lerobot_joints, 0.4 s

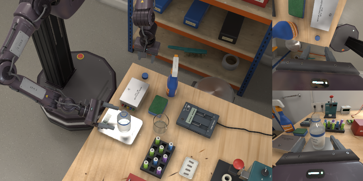R joints 27 82 -90 102 46 2 -109, 487 -367 97, 93 28 -26, 29 -96 0, 88. L joints 102 -2 -115 76 -68 18 87, 494 -51 155, 0 0 -100, -99 -15 0, 50. Torso joints 714. Camera 894 -1031 1643, -21 46 -86, 90 44 1
{"right_j1.pos": 26.7, "right_j2.pos": 81.9, "right_j3.pos": -90.1, "right_j4.pos": 101.9, "right_j5.pos": 45.6, "right_j6.pos": 2.2, "right_j7.pos": -109.3, "right_grip.pos": 80, "left_j1.pos": 102.4, "left_j2.pos": -1.8, "left_j3.pos": -114.7, "left_j4.pos": 75.9, "left_j5.pos": -68.0, "left_j6.pos": 18.1, "left_j7.pos": 87.4, "left_grip.pos": 46, "t1.pos": 714.1}

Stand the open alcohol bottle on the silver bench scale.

{"right_j1.pos": 23.3, "right_j2.pos": 91.2, "right_j3.pos": -91.9, "right_j4.pos": 110.2, "right_j5.pos": 50.5, "right_j6.pos": 4.4, "right_j7.pos": -109.7, "right_grip.pos": 80, "left_j1.pos": 102.4, "left_j2.pos": -1.8, "left_j3.pos": -114.8, "left_j4.pos": 75.7, "left_j5.pos": -68.0, "left_j6.pos": 18.2, "left_j7.pos": 87.3, "left_grip.pos": 46, "t1.pos": 714.0}
